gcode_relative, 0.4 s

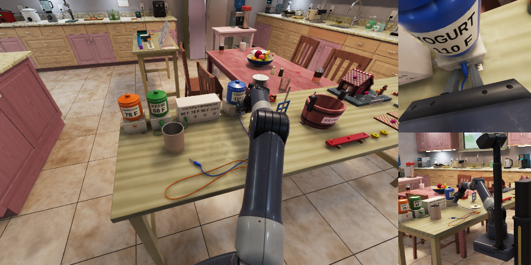R 778 -298 57, 63 0 -78, 2 -100 1, 27. Base. Head -14 40. Camera 25 132 588, 74 -19 -64, -24 -97 0

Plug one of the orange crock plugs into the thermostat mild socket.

G91 G1 X-28.9 Y6.3 Z21.8 A0.2 B-0.4 C-6.2 S26.8
